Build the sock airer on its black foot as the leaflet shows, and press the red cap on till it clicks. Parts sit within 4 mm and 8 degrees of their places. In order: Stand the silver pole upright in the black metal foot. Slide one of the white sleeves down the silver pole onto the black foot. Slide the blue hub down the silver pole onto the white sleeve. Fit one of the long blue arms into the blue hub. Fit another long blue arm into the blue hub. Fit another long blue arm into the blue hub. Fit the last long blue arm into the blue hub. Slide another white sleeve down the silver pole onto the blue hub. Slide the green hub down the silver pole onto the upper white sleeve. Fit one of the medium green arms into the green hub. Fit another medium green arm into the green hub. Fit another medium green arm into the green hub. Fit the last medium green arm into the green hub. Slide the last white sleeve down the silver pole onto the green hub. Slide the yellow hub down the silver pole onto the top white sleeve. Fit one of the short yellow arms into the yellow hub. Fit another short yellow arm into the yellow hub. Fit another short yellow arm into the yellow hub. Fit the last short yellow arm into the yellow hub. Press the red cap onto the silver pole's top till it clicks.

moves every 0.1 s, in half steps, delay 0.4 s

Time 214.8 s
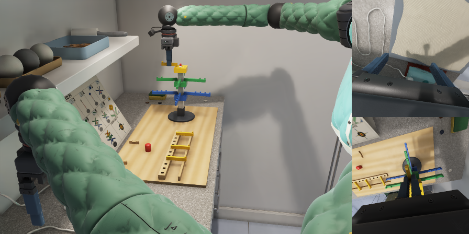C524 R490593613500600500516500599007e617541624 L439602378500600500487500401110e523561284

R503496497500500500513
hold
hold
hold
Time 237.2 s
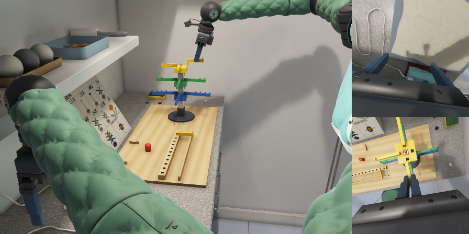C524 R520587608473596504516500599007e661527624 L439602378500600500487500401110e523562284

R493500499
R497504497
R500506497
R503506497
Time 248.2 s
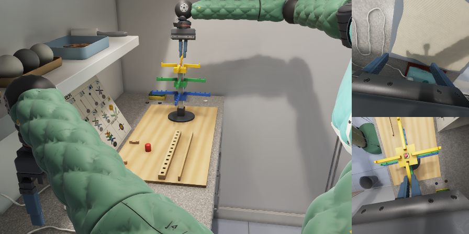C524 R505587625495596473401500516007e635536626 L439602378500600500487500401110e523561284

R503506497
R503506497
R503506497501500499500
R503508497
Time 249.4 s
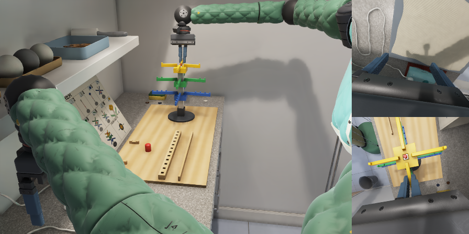C524 R505593624496596473401500516007e634537626 L439602378500600500487500401110e523561284

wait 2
R503488497
R501476499
R498466493
R494464480
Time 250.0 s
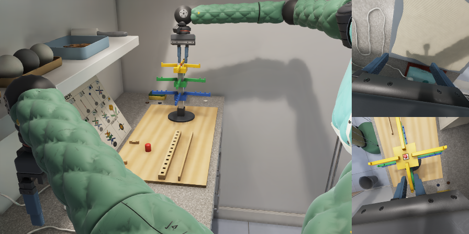C524 R505593624496596473401500516020e634537626 L439602378500600500487500401110e523561284

R485470466503500500500
R475480454
R464490437503500500520
R452494417503500500500e431516494
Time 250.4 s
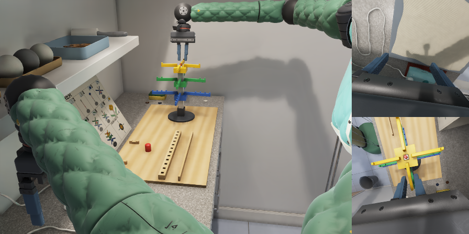C524 R505589624496596473401500516020e634537626 L439602379500600500487500401110e523561284

R443496406503500500500
R437494398503500500500
R437496395504500499500
R436496391
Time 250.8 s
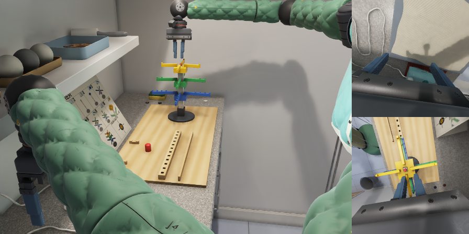C524 R501586617496597474401500516020e629538625 L439602378500600500487500401110e523561284

R437498392503500500500e399520475
R442502396504500501500e402518472
R452510398504500501500e409520470
R462522402503500500500e417522470
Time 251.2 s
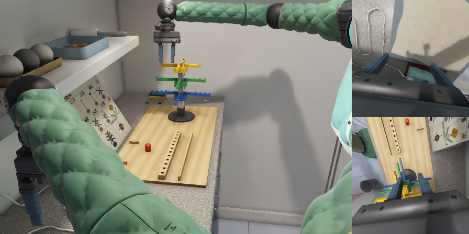C524 R486586594497597477401501516040e614541623 L438602378500600500487500401110e523562284

R470540404503500500500
R481560410506500500500
R491574417
R502588424503500500500
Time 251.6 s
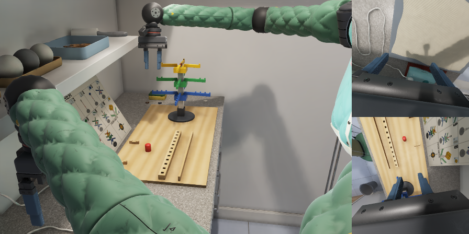C524 R473587571497598480401500516040e597545619 L438603378500600500487500401110e523561284

R506596428503500500500
R509600431503500500500
R507598438503500500500
R508598446503500500500e466544472
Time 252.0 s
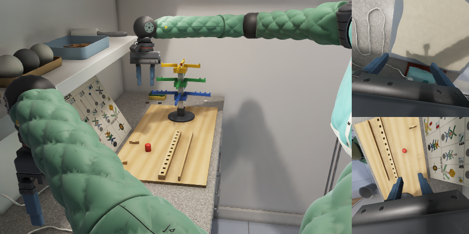C524 R468600552497598483401500516040e586550614 L438602378500600500487500401110e523562284

R506588459e467536474
R505576469501500501500
R505560477
R504538490
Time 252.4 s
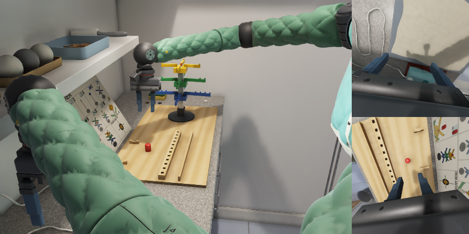C524 R469622537498599485401500516040e580560609 L439602378500600500487500401110e523562284

R503518497
hold
R501498499
hold
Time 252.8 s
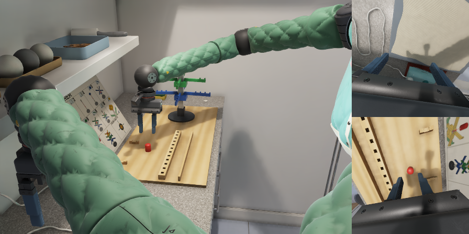C524 R469639530498599486401500516040e577566606 L438602378500600500487500401110e523562284

hold
hold
hold
hold
hold
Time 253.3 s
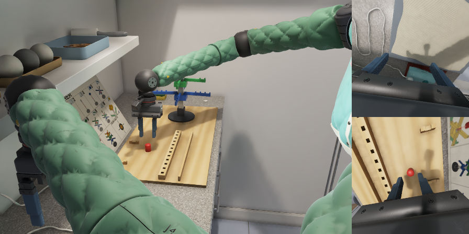C524 R470642530498599486401500516040e577567606 L439602378500600500487500401110e523562284

hold
R501498501
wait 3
R503510497
R503524494
R501536493
R500540494
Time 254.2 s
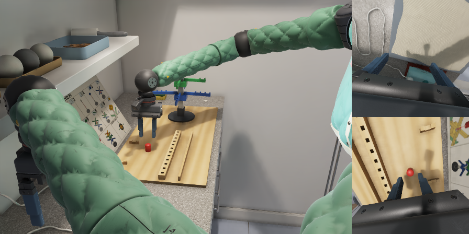C524 R469643530498599486401500516040e577567606 L439602378500600500487500401110e523562284

R501532499
R501520499501500499460
R503508497
hold
